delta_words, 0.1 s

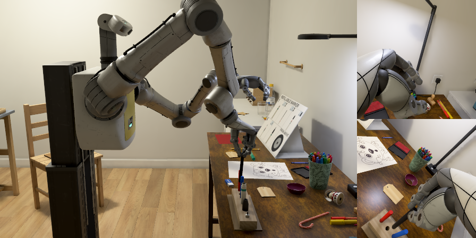R 231 425 1236, 0 100 0, 95 0 31, 0, tips 17 42 134, 26 60 136, 7 55 134, -11 46 61. L 334 252 1460, 20 57 -79, -96 26 -6, 32, tips 15 -27 134, 25 -74 136, 6 -74 135, -11 -75 131. Base. Camera 622, 0 23 97, 100 1 0

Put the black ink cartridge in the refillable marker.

R up 36 near 1 tipaway 0t499511496i497489496m500499499r500500500 L right 6 down 22 near 30 tipaway 12 cw 1 tipright 6 open 1t500500500 B500500500
